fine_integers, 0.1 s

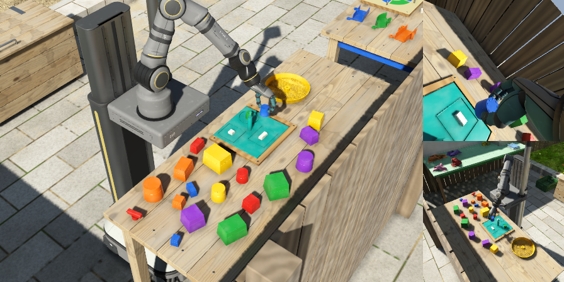R 382 257 159, 0 0 -100, 99 14 0, 27, tips 13 21 104, 18 60 105, 4 61 105. Base. Camera 1118 -963 1335, -46 56 -69, 78 62 -2
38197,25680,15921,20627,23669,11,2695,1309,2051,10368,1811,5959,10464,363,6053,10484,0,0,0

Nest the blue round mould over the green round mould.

31529,29416,16280,20617,23697,-10,1194,1372,3045,10137,1741,5346,10343,310,5677,10335,-9,12,-1
